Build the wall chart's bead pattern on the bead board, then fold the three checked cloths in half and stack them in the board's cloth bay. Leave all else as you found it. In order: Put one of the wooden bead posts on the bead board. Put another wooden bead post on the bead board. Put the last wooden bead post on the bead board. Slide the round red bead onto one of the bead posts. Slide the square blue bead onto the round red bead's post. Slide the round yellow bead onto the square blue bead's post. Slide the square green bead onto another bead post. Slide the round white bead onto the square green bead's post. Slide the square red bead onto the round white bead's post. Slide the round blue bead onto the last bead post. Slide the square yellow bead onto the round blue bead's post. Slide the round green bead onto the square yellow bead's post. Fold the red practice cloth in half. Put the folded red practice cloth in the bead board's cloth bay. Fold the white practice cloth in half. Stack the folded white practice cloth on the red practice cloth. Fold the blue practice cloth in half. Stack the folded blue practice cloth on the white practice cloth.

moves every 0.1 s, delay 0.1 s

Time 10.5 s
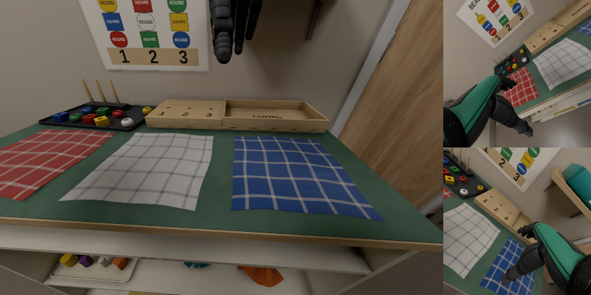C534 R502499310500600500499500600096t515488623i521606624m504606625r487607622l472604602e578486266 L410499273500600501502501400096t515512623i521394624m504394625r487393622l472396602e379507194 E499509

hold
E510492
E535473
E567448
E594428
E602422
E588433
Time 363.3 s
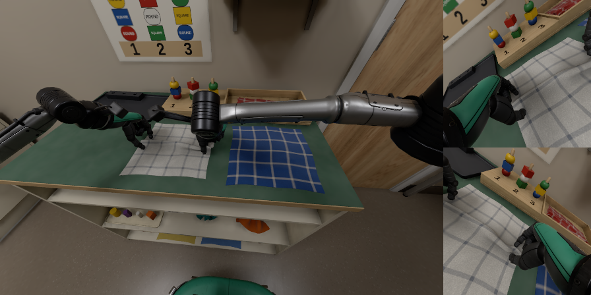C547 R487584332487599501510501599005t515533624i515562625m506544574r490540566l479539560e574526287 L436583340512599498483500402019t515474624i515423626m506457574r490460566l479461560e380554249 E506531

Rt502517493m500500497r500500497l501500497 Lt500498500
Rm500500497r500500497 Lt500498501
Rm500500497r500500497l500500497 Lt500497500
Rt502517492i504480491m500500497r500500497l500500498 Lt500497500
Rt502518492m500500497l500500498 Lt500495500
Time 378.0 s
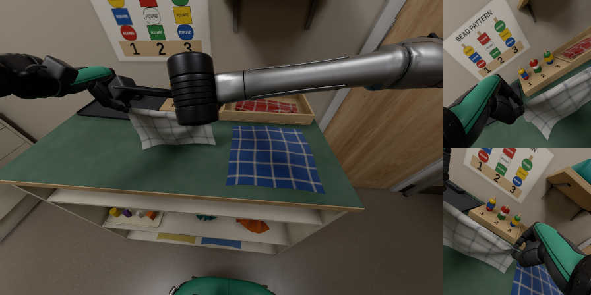C547 R489554332493593535509465593000t516541623i516555625m507545562r490543556l478541551e576511284 L436549342516593532485535408000t515469624i518456623m506455563r490457556l478458551e377549243 E506531

hold
hold
hold
hold
hold
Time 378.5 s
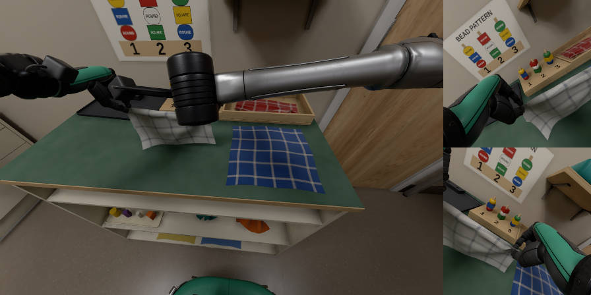C547 R489554332493593535509465593000t516541623i516555625m507545562r490543556l478541551e576511284 L436549342516593532485535408000t515469624i518456623m506455563r490457556l478458551e377549243 E506531

hold
hold
hold
R502497501501500500500 L502497500
R504494501502500500500 L505493501502500499500
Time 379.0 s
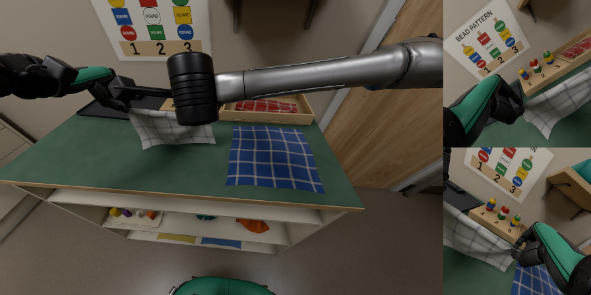C547 R489554332493593535509465593000t516541623i516555625m507545562r490543556l478541551e576511284 L436549342516593532485535408000t515469624i518456623m506455563r490457556l478458551e377549243 E506531

R507490502503500499500 L508487502503500499500
R510488502504500499500 L510484502504500500500
R514485503505500499500 L514480503505500500500
R517484503505500500500 L518479503506500499500
R520486505505500500500 L521481504505500499500
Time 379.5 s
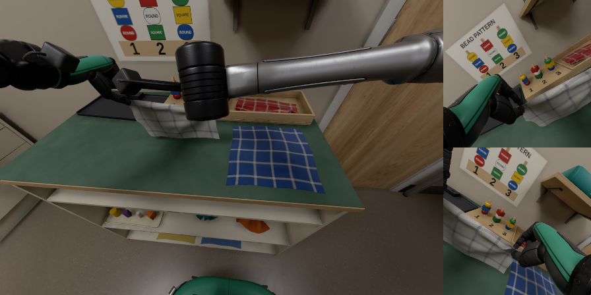C547 R493549334494591540508460591000t516541623i516555625m507545562r490543556l478541551e579509282 L441543343516591537485539409000t515469624i518456623m506455563r490457556l478458551e376543245 E506531

R523490505505500499500 L524486506505500499500
R526494506504500499500 L527492507504500499500
R529496507503500500500 L529496506504500499500
R530498507503500500500 L530497506503500500500
R530498507503500499500 L531497506503500500500
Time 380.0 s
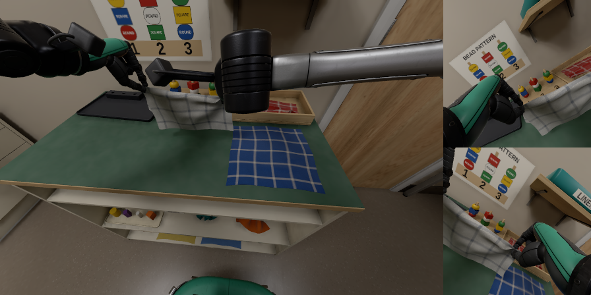C547 R505544337494588547508453588000t516541623i516555625m507545562r490543556l478541551e591509277 L453536346518588544486547413000t515469624i518456623m506455563r490457556l478458551e383549258 E506531

R530499506503500499500 L531497506503500500500
R530499506 L530498506503500500500
R530499507502500500500 L530498506503500500500
R530498507503500500500 L530498506503500499500
R530499506503500500500e522503480 L530499506503500499500
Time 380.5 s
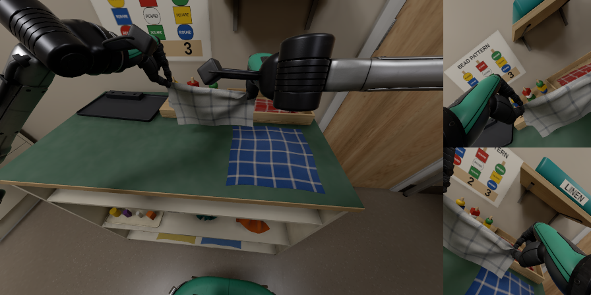C547 R521544340495586551507449586000t516541623i516555625m507545562r490543556l478541551e603511269 L468535349518586548486551415000t515469624i518456623m506455563r490457556l478458551e394555272 E506531

R530499506503500500500 L530499506503499500500
R530498507503500499500 L530498506503499500500
R530499507503500499500 L530498506503500500500
R530499507503500500500 L529498506503500500500e521500516
R530499506503500500500 L530498505504500499500e521499515
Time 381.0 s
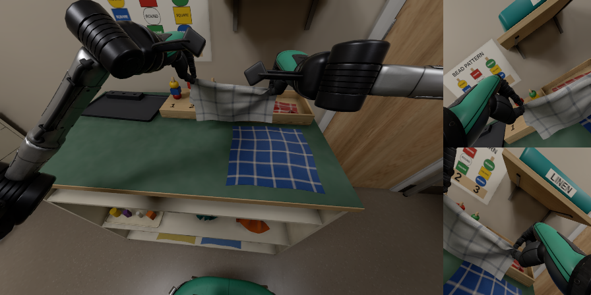C547 R536543344495583555507445583000t516541623i516555625m507545562r490543556l478541551e613514259 L484535353518583552487555417000t515469624i518456623m506455563r490457556l478458551e406557282 E506531

R530498506503500500500 L530498506
R530498506503500499500 L530498506503500499500
R530499507503500500500 L529498506503500500500
R529499508503500500500 L529499506503500500500
R527499509503499500500 L528499508503500500500
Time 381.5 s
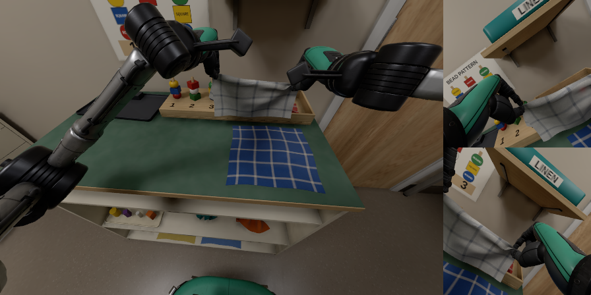C546 R550543346496580560507441580000t516541623i516555625m507545562r490543556l478541551e619519246 L497534355519580556487559420000t515469624i518456623m506455563r490457556l478458551e416557289 E506531

R525500511503499499500 L525499511504500499500
R522501516503500499500 L521499516504500499500
R518501520503500500500 L517500520504500499500
R513501524503500500500e496499508 L514501524503500500500
R511502527504500500500e494498512 L511502526503500500500
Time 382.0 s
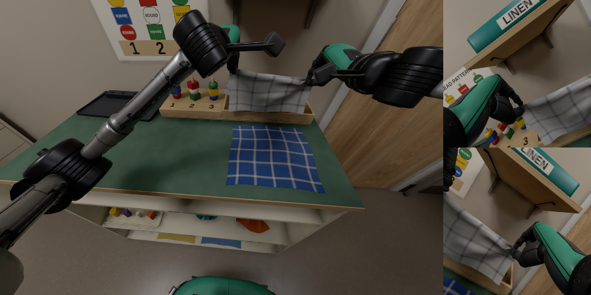C546 R562543353496577563506437577000t516541623i516555625m507545562r490543556l478541551e621522242 L509533362519577561487563424000t515469624i518456623m506455563r490457556l478458551e427557293 E506531

R509502528 L510502527503500499500e510495504
R509505527503500500500 L509503527503500499500
R508505527 L507504528
R506508528 L506507528502500500500
R505508529 L504508528
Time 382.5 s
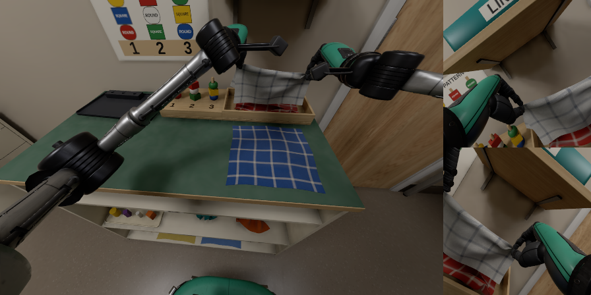C546 R566545366496575567506434575000t516541623i516555625m507545562r490543556l478541551e618522248 L514535375519575564488566426000t515469624i518456623m506455563r490457556l478458551e433555295 E506531

R504508528 L504508528
R504507528 L503507529
R503505529 L503505529
R503504529 L503503529
R503503528 L503502528499501500500e515486504
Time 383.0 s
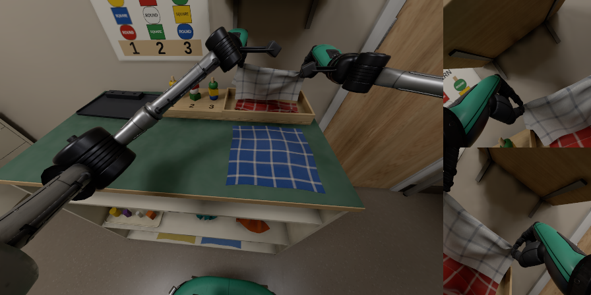C546 R569549382496574567506434574000t516541623i516555625m507545562r490543556l478541551e612524258 L517539391519574564488567427000t515469624i518456623m506455563r490457556l478458551e440553296 E506531

R503502524500501500500 L503502525e514485504
R503501519 L502500520
R502500514500500500500 L501500514
R501500510 L501499510
R500499505500500500500 L500499505
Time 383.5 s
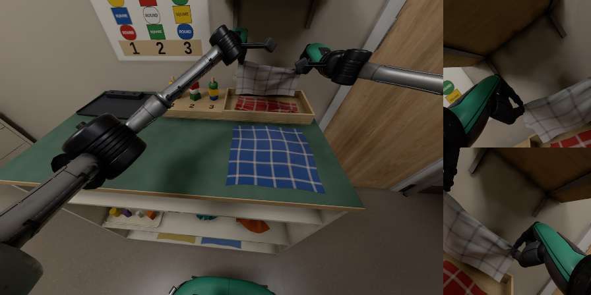C546 R571551394497575566506434575000t516541623i516555625m507545562r490543556l478541551e605524266 L519540403520575563487566426000t515469624i518456623m506455563r490457556l478458551e447547297 E506531

hold
hold
hold
hold
hold
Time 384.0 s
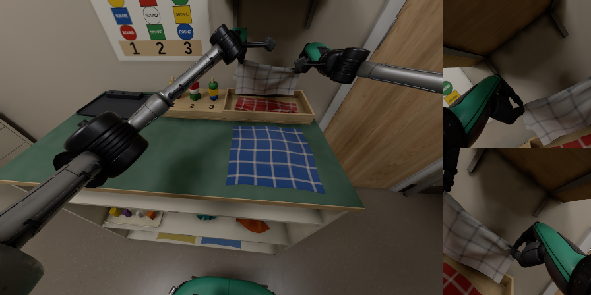C546 R571551395496575566506434575000t516541623i516555625m507545562r490543556l478541551e604524267 L519540404520575564487566426000t515469624i518456623m506455563r490457556l478458551e448546298 E506531

hold
hold
hold
hold
hold
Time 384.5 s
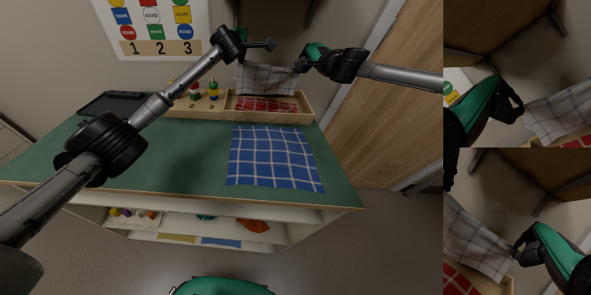C546 R571551395496575566506434575000t516541623i516555625m507545562r490543556l478541551e604524267 L519540404520575564487566426000t515469624i518456623m506455563r490457556l478458551e448546298 E506531

hold
hold
hold
hold
hold
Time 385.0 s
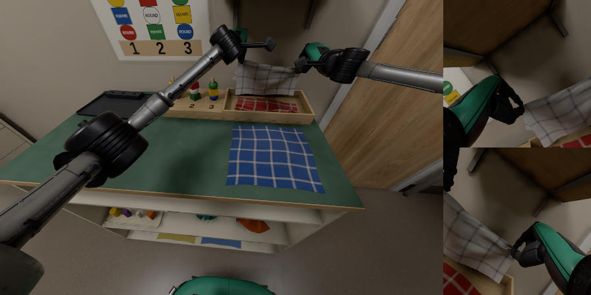C546 R571551395496575566506434575000t516541623i516555625m507545562r490543556l478541551e604524267 L519540404520575564487566426000t515469624i518456623m506455563r490457556l478458551e448546298 E506531

hold
R500500500 L500500500499499500500
R500501500499500500500 L500501500
R500503500498500500500 L500503500498500500500
R500503500498500500500 L499504500
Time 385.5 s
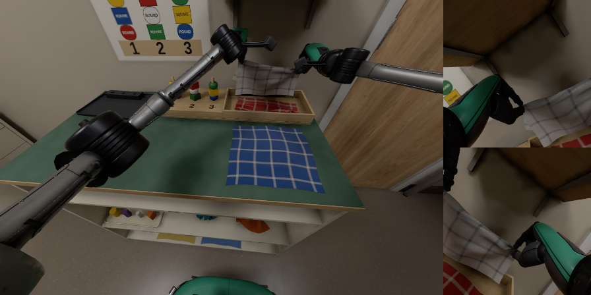C546 R571551395496575566506435575000t516541623i516555625m507545562r490543556l478541551e604524267 L519540404519575563488565425000t515469624i518456623m506455563r490457556l478458551e449546298 E506531

R500504500498500500500 L499505500497500500500
R500505500497500500500 L500506500497500500500
R500505500496500500500 L500506500497500500500
R500505500496500500500 L500507500497500501500
R500504499497500500500 L500507499496500501500
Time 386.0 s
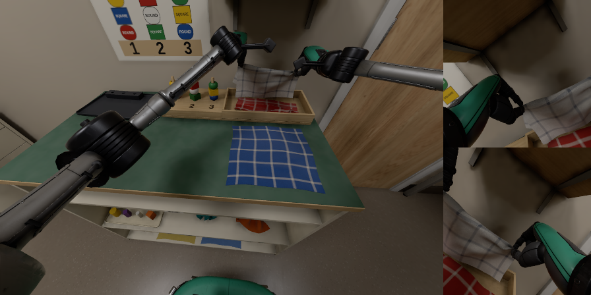C546 R571554396496579561506439579000t516541623i516555625m507545562r490543556l478541551e603522268 L519544404519578559487562422000t515469623i518456623m506455563r490457556l478458551e449546298 E506531

R500503499497500501500 L500507499496500501500
R500503499496500501500 L499507498496500500500
R500502499495500501500 L499508498496500500500
R500501499495500500500 L499509498495500500500
R501500499496500500500 L500509498495500501500
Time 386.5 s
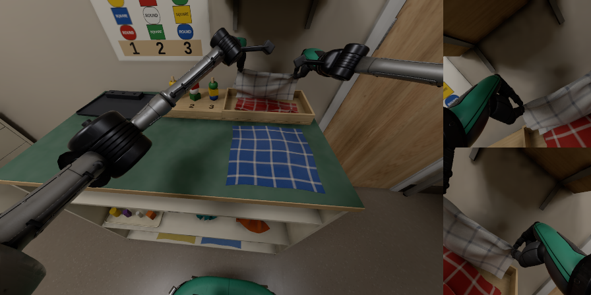C546 R571556395495583556507445583000t516541623i516555625m507545562r490543556l478541551e602520269 L518548403518583553487556418000t515469623i518456623m506455563r490457556l478458551e450546298 E506531

R500501499496500500500e494489503 L500508498495500501500
R500500500495500501500e494489501 L500508499496500501500
R500499500496500500500 L499507499496500500500
R500499500497500500500 L499506499497500500500
R500499500498500500500 L499504499497500500500
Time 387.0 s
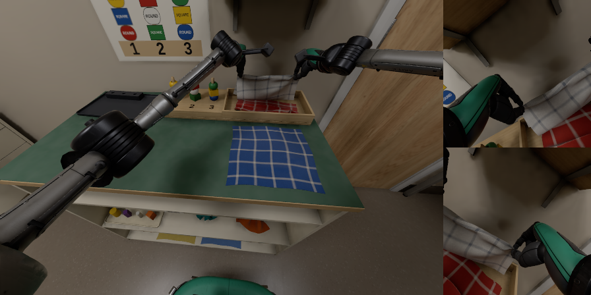C547 R572556396494586550507450587000t516541623i516555625m507545562r490543556l478541551e601516272 L520552404517586547487550414000t515469623i518456623m506455563r490457556l478458551e454545298 E506531

R500499500498500500500 L500503500
L500501500
hold
hold
hold
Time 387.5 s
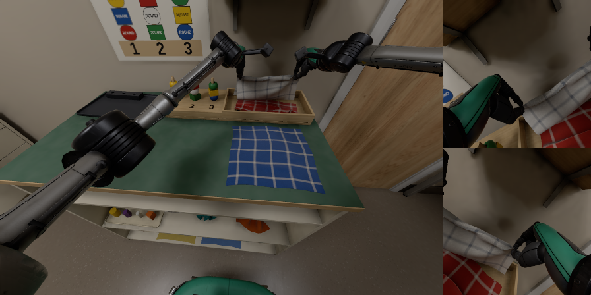C547 R572556396494588548507453588000t516541623i516555625m507545562r490543556l478541551e600514272 L519554404517588545487547413000t515469623i518456623m506455563r490457556l478458551e454545298 E506531

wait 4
R500501500 L500501500
R500502499 L500503501
R499503498499500501500 L500506502499500500500
R499504496 L500507502
R499505493499500500500 L499508500499500500500
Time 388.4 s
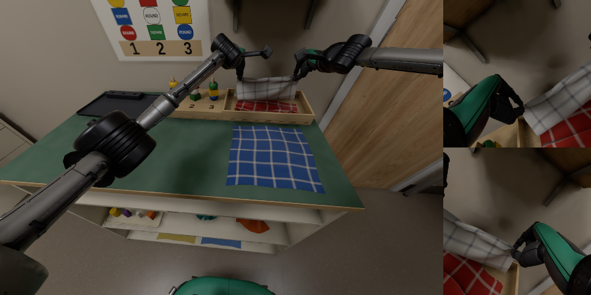C547 R572557396494588547507453588000t516541623i516555625m507545562r490543556l478541551e601515272 L519555404517588544487547413000t515469623i518456623m506455563r490457556l478458551e454545298 E506531

R499506490499500500500 L499509498499500501500
R497507488499500500500 L499508496
R498508488499500500500 L499507493499500500500
R498508488499500500500 L498507491
R498508489 L498507490499500500500
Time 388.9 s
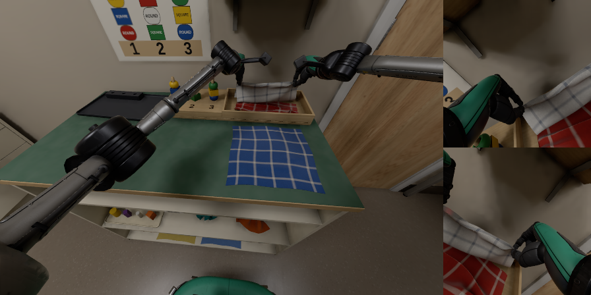C547 R571561391494589546507454589000t516541623i516555625m507545562r490543556l478541551e604516269 L519559403516589543486545412000t515469623i518456623m506455563r490457556l478458551e454548298 E506531

R498508489499500500500 L499507490499500500500
R498509490498500500500 L499507489
R499508490 L498508490499500500500
R499508490 L498508490e490505499
R498508491499499500500 L499508489498500500500
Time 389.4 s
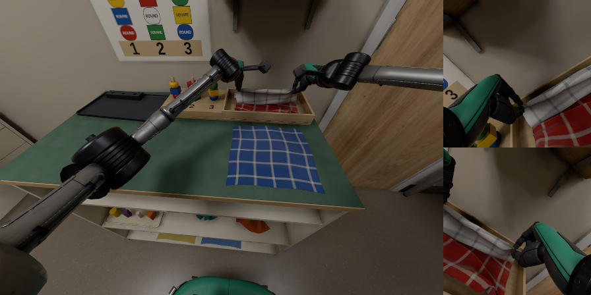C547 R571565386494589544507456590000t516541623i516555625m507545562r490543556l478541551e607517267 L518563398517589542487544411000t515469623i518456623m506455563r490457556l478458551e449553296 E506531

R499508491 L498508489
R499508491498500500500 L499509490
R499509491 L498510491499500501500
R498509492 L499509491498500501500
R498509492499500501500 L499510490
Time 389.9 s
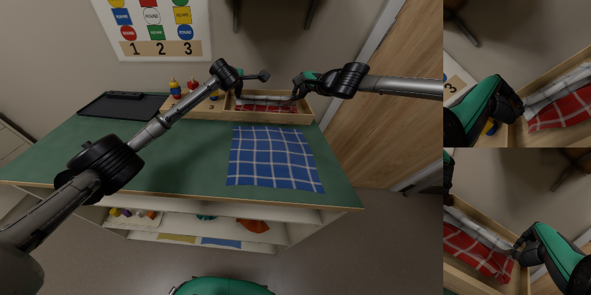C547 R570570381494590542507458590000t516541623i516555625m507545562r490543556l478541551e610519265 L517569392516590540486542410000t515469623i518456623m506455563r490457556l478458551e445556295 E506531

R499509493498500501500 L499510491498500500500
R499509493 L498510492
R499508494499500500500 L498508494
R499507495499500500500 L499508494499500500500
R499505496 L500505496
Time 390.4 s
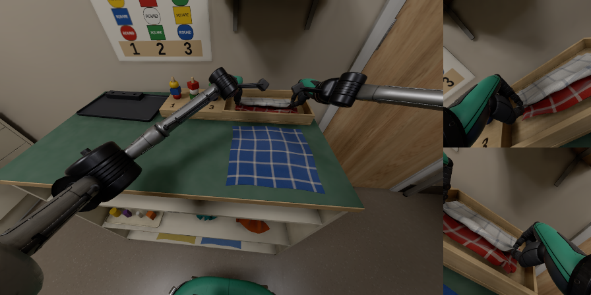C547 R569574378493591541508460591000t516541623i516555625m507545562r490543556l478541551e611521263 L517573389516591538486540409000t515469623i518456623m506455563r490457556l478458551e442560294 E506531

R499503497 L500503497
R500501498
Re499497501 L499500499
hold
L500500500
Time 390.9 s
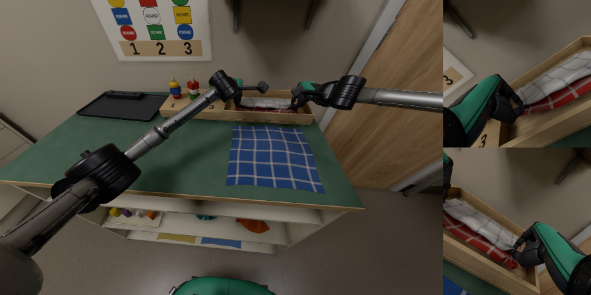C547 R569576377493591540507460592000t516541623i516555625m507545562r490543556l478541551e612521263 L517575387516591538486540409000t515469623i518456623m506455563r490457556l478458551e442561293 E506531

hold
Lt503476492
R500498500t501512495i503485494m500500502r500499502l500499501 L500498500t502483495i502511494m500501503r500501502l500500501
R500496500t500496500i500502499m500499507r500497506l501499503 L500496500t501497499i499491501m500502507r500501504l501503503
R500495500t499485501i499513500m499499510r500497509l501498507 L500495500t500507501i497477502m500501507r500501506l501502505
R500495500t499482501i498516500l500499505 L500494499t500509501i497475501m500501508r500501505l500501504
